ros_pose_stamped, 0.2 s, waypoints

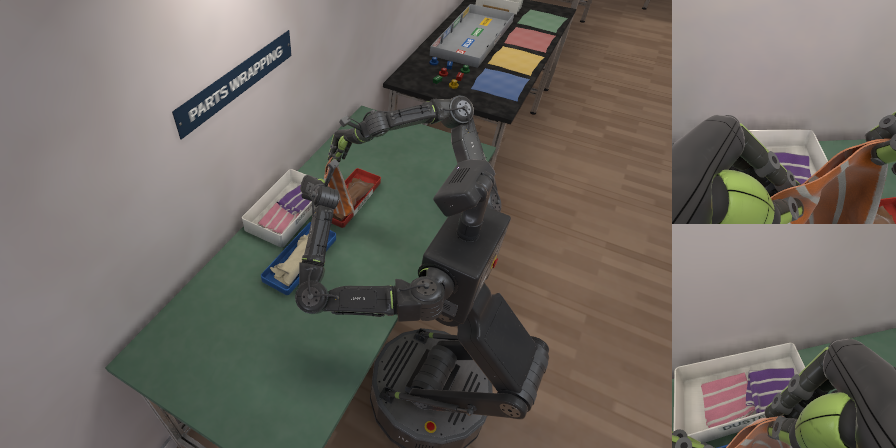R 540 -75 370, 25 45 -86, 82 -56 -5, 0, tips 13 40 125, 22 51 126, 3 52 126, -13 46 122, -28 49 109. L 537 -5 307, 7 -76 -64, -100 -8 -1, 0, tips 14 -36 125, 21 -50 125, 4 -48 126, -12 -47 121, -27 -49 109. Base. Camera -171 995 1407, 38 -57 -73, -84 -54 -1
right_pose: {position: {x: 0.5398, y: -0.0753, z: 0.3699}, orientation: {x: -0.856, y: -0.443, z: -0.221, w: 0.145}}
right_gripper: {position: 0.0000}
right_thumb: {thumb_x: 0.0128, thumb_y: 0.0401, thumb_z: 0.1253}
right_index: {index_x: 0.0216, index_y: 0.0506, index_z: 0.1257}
right_middle: {middle_x: 0.0035, middle_y: 0.0518, middle_z: 0.1263}
right_ring: {ring_x: -0.0128, ring_y: 0.0465, ring_z: 0.1219}
right_little: {little_x: -0.0278, little_y: 0.0490, little_z: 0.1093}
left_pose: {position: {x: 0.5373, y: -0.0045, z: 0.3072}, orientation: {x: 0.665, y: -0.615, z: 0.314, w: 0.284}}
left_gripper: {position: 0.0000}
left_thumb: {thumb_x: 0.0143, thumb_y: -0.0365, thumb_z: 0.1253}
left_index: {index_x: 0.0207, index_y: -0.0497, index_z: 0.1254}
left_middle: {middle_x: 0.0039, middle_y: -0.0481, middle_z: 0.1264}
left_ring: {ring_x: -0.0123, ring_y: -0.0472, ring_z: 0.1215}
left_little: {little_x: -0.0272, little_y: -0.0490, little_z: 0.1092}
base: {forward: 0.0000, left: 0.0000, turn_left: 0.000}

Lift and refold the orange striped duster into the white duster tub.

right_pose: {position: {x: 0.5399, y: -0.0754, z: 0.3695}, orientation: {x: -0.831, y: -0.478, z: -0.233, w: 0.164}}
right_thumb: {thumb_x: 0.0171, thumb_y: 0.0612, thumb_z: 0.1176}
right_index: {index_x: 0.0200, index_y: 0.0394, index_z: 0.1216}
right_middle: {middle_x: 0.0043, middle_y: 0.0444, middle_z: 0.1225}
right_little: {little_x: -0.0277, little_y: 0.0496, little_z: 0.1093}
left_pose: {position: {x: 0.5374, y: -0.0010, z: 0.3105}, orientation: {x: 0.664, y: -0.629, z: 0.301, w: 0.270}}
left_thumb: {thumb_x: 0.0165, thumb_y: -0.0583, thumb_z: 0.1176}
left_index: {index_x: 0.0197, index_y: -0.0390, index_z: 0.1217}
left_middle: {middle_x: 0.0046, middle_y: -0.0419, middle_z: 0.1232}
left_ring: {ring_x: -0.0123, ring_y: -0.0471, ring_z: 0.1215}
left_little: {little_x: -0.0280, little_y: -0.0495, little_z: 0.1092}
base: {forward: 0.0002, left: -0.0007, turn_left: 0.000}
